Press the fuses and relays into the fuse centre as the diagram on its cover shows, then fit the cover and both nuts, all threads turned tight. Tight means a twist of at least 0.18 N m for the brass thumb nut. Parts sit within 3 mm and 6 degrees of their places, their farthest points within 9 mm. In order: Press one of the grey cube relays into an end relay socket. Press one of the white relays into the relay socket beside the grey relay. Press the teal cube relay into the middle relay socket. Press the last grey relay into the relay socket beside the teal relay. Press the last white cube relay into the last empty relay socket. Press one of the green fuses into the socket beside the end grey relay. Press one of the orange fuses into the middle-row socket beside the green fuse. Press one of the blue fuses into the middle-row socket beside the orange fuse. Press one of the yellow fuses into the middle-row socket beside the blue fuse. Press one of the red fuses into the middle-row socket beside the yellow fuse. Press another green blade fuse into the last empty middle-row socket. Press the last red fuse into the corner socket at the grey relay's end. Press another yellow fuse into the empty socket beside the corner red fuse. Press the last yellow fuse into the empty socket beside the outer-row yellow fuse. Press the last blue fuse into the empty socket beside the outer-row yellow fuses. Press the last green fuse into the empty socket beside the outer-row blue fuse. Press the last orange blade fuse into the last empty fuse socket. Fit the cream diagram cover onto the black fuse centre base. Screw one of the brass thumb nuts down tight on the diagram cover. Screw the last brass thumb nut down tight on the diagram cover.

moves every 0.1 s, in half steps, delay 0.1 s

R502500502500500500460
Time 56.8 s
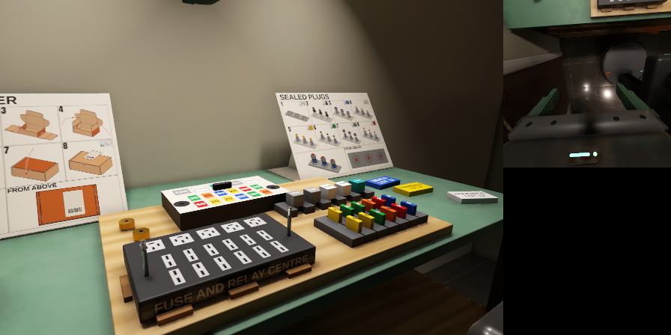C514 R486489267500600500587500550110e570397289

R506500519500500500460
R515500547500500500460
R522500574500502500460
R528504591500502500460
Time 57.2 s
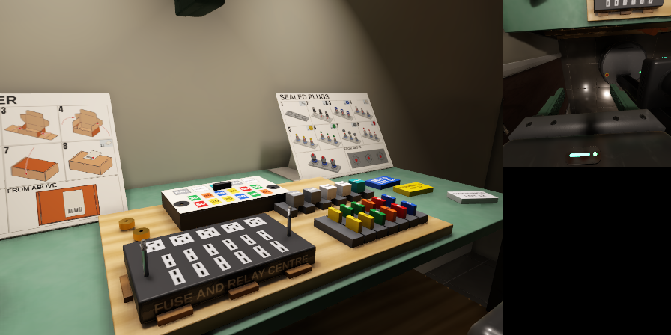C514 R488490273500600500587500550076e571396291

R531510601500500500466
R532512603500500500500
R532516603500502500500
R531522601
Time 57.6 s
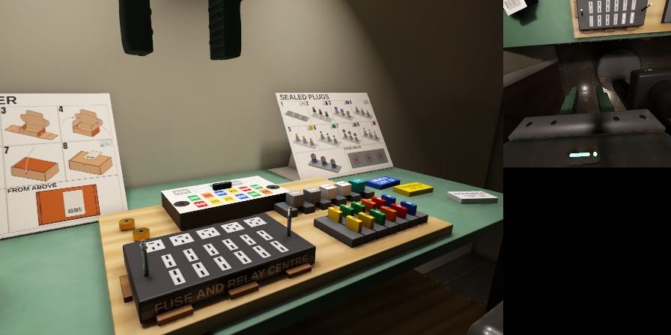C514 R495492295500600499587500549035e578395297

R529528599
R529534599
R529540597502502500500
R529546593
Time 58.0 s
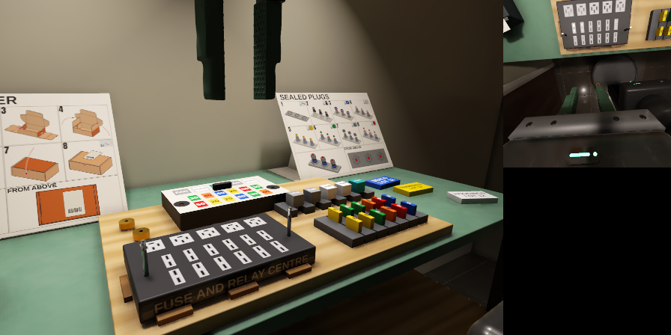C514 R501499316500600499588500548035e581394300

R528552589
R526558586
R525566582
R523572576502502500500
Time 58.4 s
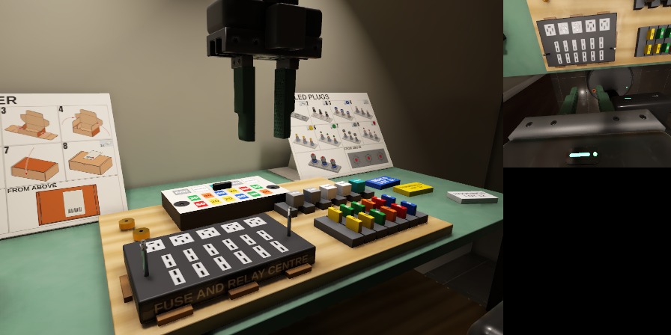C514 R507510335500600499588500548035e575395304

R519564562
R513548543
R509530523
R505516511
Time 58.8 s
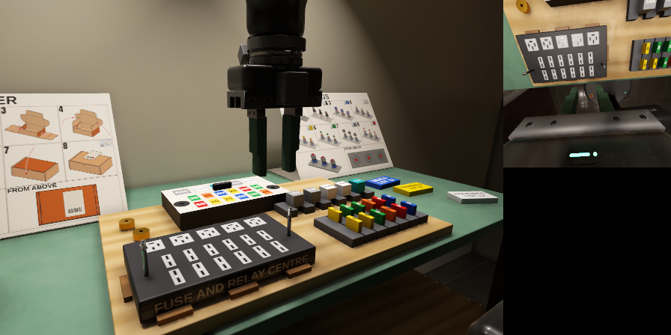C514 R511523346500600500588500547035e565398310

hold
hold
hold
R500500500
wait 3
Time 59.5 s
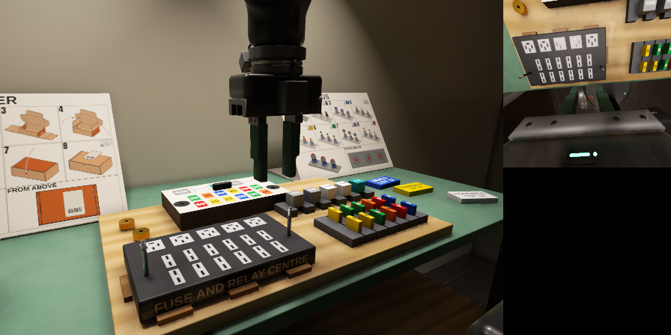C514 R511524347500600500588500547035e564398311

hold
R502498500
R504498500
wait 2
R503498506
R509498529
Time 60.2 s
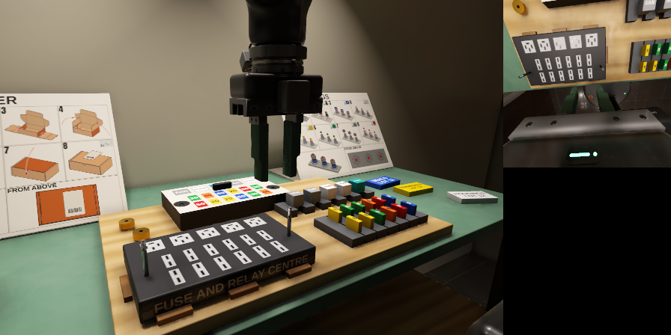C514 R511524347500600500588500547035e564398311

R518500554
R524500574
R525500584
R526502588
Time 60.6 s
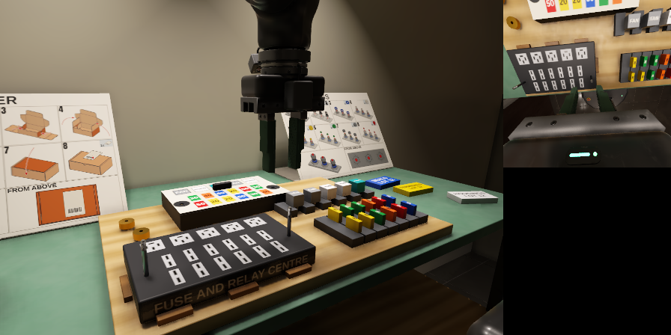C514 R515524360500600500588500547035e563399315

R528504587
R528506585
R528512585
R525520584
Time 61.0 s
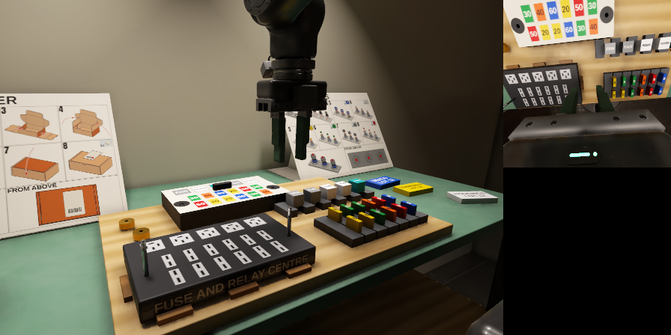C514 R522526381500600500588500547035e561402328

R525530580
R522544572
R519556560
R514562537
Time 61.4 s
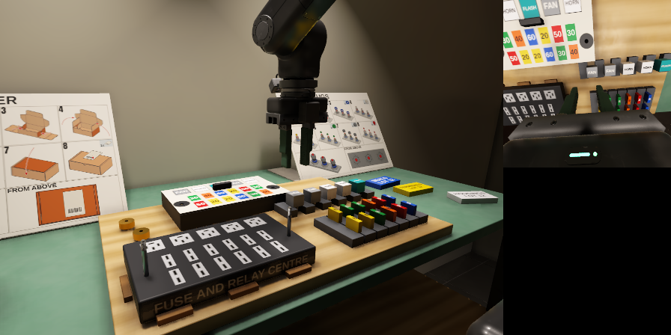C514 R526533396500600499588500547035e557407338

R508558517
R502542504
R502522500
R502508500
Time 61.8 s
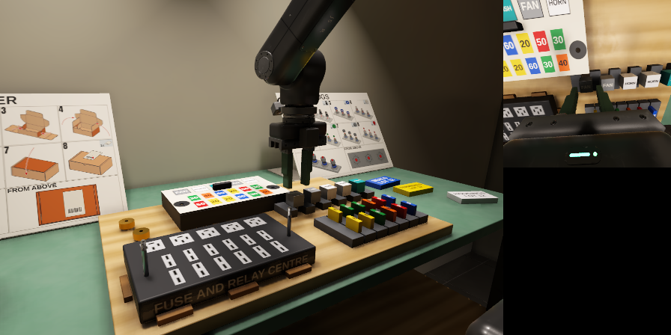C514 R527544399500600500588500547035e552413347

hold
hold
R500498498
hold
hold
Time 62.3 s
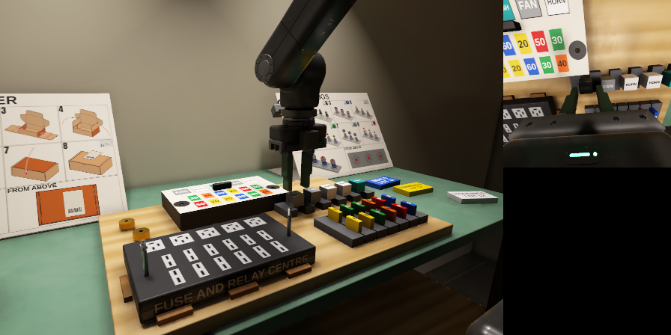C514 R527545400500600500588500547035e552414347

R502498498
hold
R500498498
R500498498
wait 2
R502518498
R500536498
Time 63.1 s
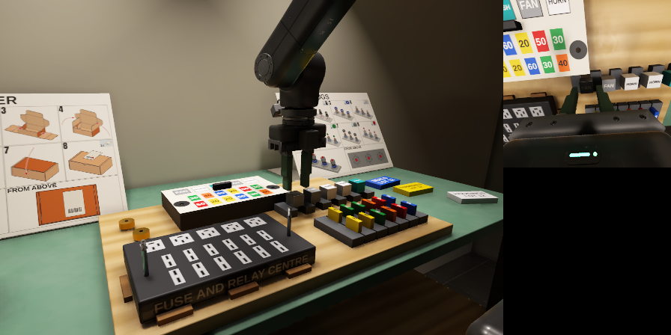C514 R527545399500600500588500547035e552414347

R500534500
R500520500
R502508498
hold
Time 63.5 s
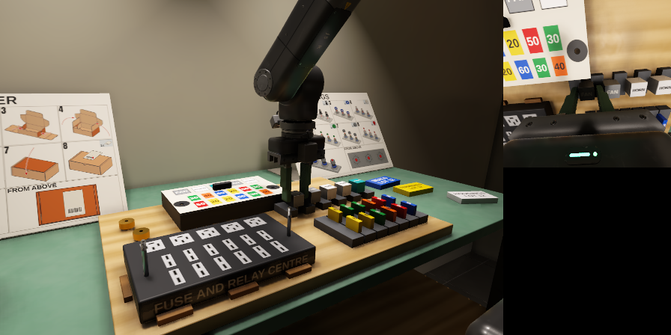C514 R527551399500600500588500547035e549417351

hold
hold
R502498500500498500465
hold
hold
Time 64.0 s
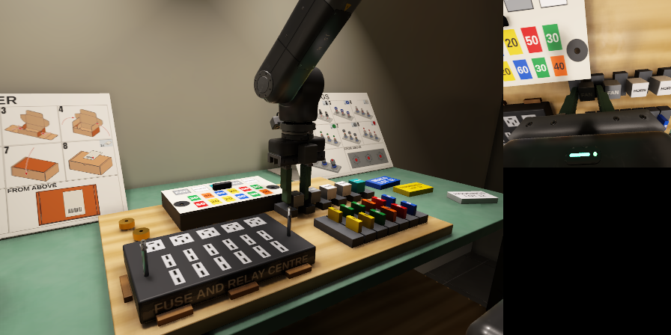C514 R527552399500600500588500548035e548417351

hold
hold
hold
R500484498
R500456498
